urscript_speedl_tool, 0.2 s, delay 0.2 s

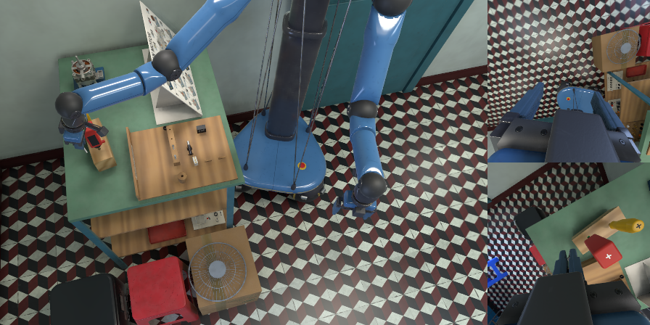R -496 1130 642, -20 98 0, 3 0 100, 8. L 411 1227 453, 0 100 0, -99 0 15, 94. Base. Camera 1356, 4 89 46, 100 -4 0

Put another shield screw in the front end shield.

speedl(in_tool([0.144, 0.175, 0.017, 0.01, 0.00, -0.03]), a=5) # right
rq_move(255) # right
speedl(in_tool([0.000, 0.000, 0.000, 0.00, 0.00, 0.00]), a=5) # left
rq_move(0) # left
set_base([0.000, 0.000, 0.00])
